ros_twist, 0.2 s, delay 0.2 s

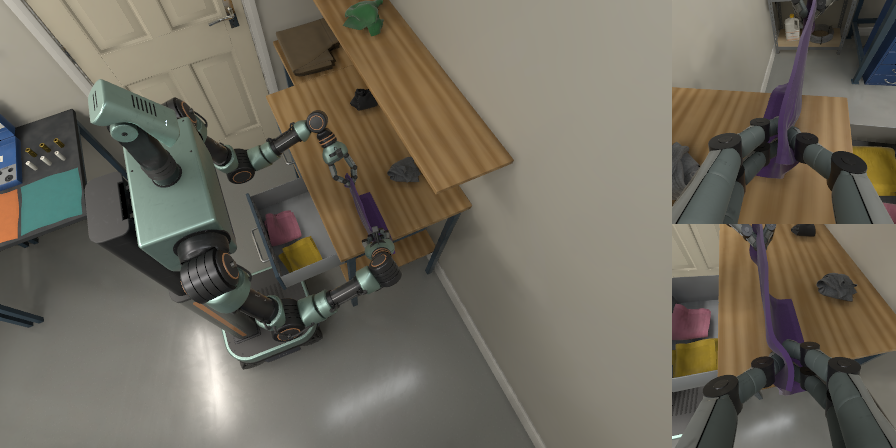R 521 -137 990, 21 72 -66, 98 -15 13, 0, tips 0 -6 146, 12 6 148, -12 5 147. L 522 90 988, 20 -72 -66, -98 -14 -13, 0, tips 0 8 146, 12 -4 147, -12 -3 148. Base. Camera 282 -607 2148, 10 43 -90, 93 -35 -6

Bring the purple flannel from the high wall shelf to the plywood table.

right_twist: {linear: {x: -0.050, y: 0.004, z: -0.061}, angular: {x: 0.00, y: 0.00, z: 0.00}}
right_gripper: {position: 0.000}
right_thumb: {thumb_x: 0.000, thumb_y: 0.000, thumb_z: 0.000}
right_index: {index_x: 0.000, index_y: 0.000, index_z: 0.000}
right_middle: {middle_x: 0.000, middle_y: 0.000, middle_z: 0.000}
left_twist: {linear: {x: -0.050, y: 0.004, z: -0.055}, angular: {x: 0.00, y: 0.00, z: 0.00}}
left_gripper: {position: 0.000}
left_thumb: {thumb_x: 0.000, thumb_y: 0.000, thumb_z: 0.000}
left_index: {index_x: 0.000, index_y: 0.000, index_z: 0.000}
left_middle: {middle_x: 0.000, middle_y: 0.000, middle_z: 0.000}
cmd_vel: {linear: {x: 0.000, y: 0.000}, angular: {z: 0.00}}
